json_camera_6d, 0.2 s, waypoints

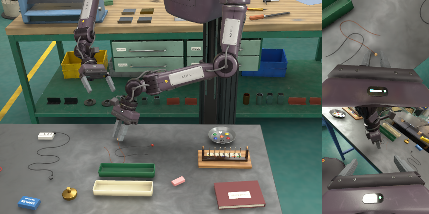R -252 -76 1656, 44 82 -38, -72 7 -69, 110. L -170 117 1559, -32 93 17, -71 -36 61, 26. Camera 959, -4 -84 -54
{"right": {"position": [-0.252, -0.076, 1.656], "rotation": [0.532, -0.574, -0.622, -0.725, 0.071, -0.685], "gripper": 0.110}, "left": {"position": [-0.170, 0.117, 1.559], "rotation": [-0.631, -0.072, -0.773, -0.707, -0.356, 0.611], "gripper": 0.026}}

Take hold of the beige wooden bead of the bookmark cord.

{"right": {"position": [-0.252, -0.076, 1.656], "rotation": [0.534, -0.573, -0.622, -0.724, 0.070, -0.686], "gripper": 0.110}, "left": {"position": [-0.171, 0.123, 1.561], "rotation": [-0.631, -0.073, -0.772, -0.706, -0.358, 0.611], "gripper": 0.026}}
